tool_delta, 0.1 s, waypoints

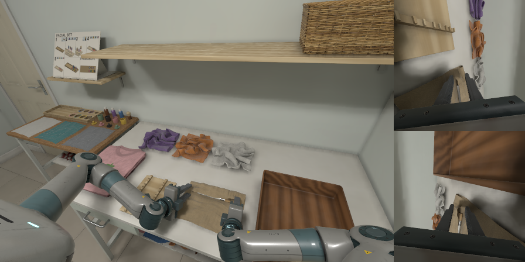R 123 699 487, 24 48 84, -18 88 -45, 35. L -87 700 572, 40 48 78, 18 -87 45, 35. Base. Camera 1533, -4 54 84, 100 7 0

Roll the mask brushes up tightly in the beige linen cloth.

R500499496500500500500 L499501496501500499500 B500500500
